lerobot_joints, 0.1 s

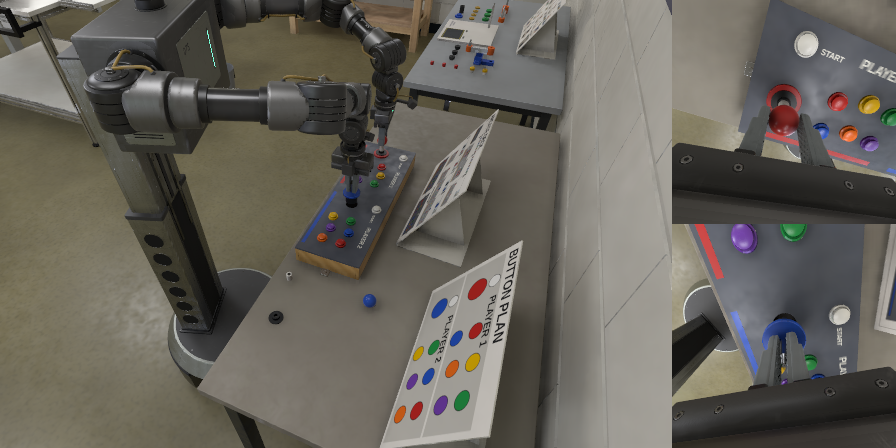R joints 88 -3 -113 81 -67 2 102, 501 -4 119, 0 0 -100, 96 -30 0, 8. L joints 88 25 -113 75 -66 4 129, 591 260 118, 0 0 -100, -20 -98 0, 33. Torso joints 885. Base. Camera 540 -949 907, -7 71 -70, 100 8 -1
{"right_j1.pos": 87.8, "right_j2.pos": -2.7, "right_j3.pos": -113.1, "right_j4.pos": 80.9, "right_j5.pos": -66.9, "right_j6.pos": 1.5, "right_j7.pos": 101.5, "right_grip.pos": 7, "left_j1.pos": 88.0, "left_j2.pos": 25.3, "left_j3.pos": -113.4, "left_j4.pos": 74.9, "left_j5.pos": -66.2, "left_j6.pos": 4.2, "left_j7.pos": 129.3, "left_grip.pos": 30, "t1.pos": 885.5, "forward.pos": 0.0, "left.pos": 0.0, "turn_left.pos": 0.0}

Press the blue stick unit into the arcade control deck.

{"right_j1.pos": 87.9, "right_j2.pos": -2.7, "right_j3.pos": -113.1, "right_j4.pos": 80.8, "right_j5.pos": -66.9, "right_j6.pos": 1.6, "right_j7.pos": 101.5, "right_grip.pos": 0, "left_j1.pos": 90.0, "left_j2.pos": 24.4, "left_j3.pos": -118.4, "left_j4.pos": 76.0, "left_j5.pos": -62.4, "left_j6.pos": 6.4, "left_j7.pos": 100.5, "left_grip.pos": 21, "t1.pos": 885.3, "forward.pos": 0.0, "left.pos": 0.0, "turn_left.pos": 0.0}
